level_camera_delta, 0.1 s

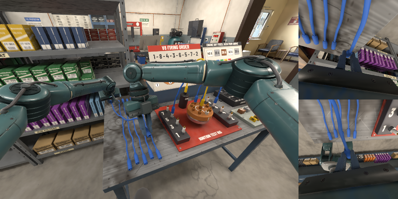R -9 307 258, 18 92 -35, 87 2 49, 14. L -263 405 589, -25 85 47, -88 0 -47, 14. Base. Camera 1341, 0 55 83, 100 0 0

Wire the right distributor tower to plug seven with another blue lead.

R542470519506492503486 L510496480489489494486 B500500500
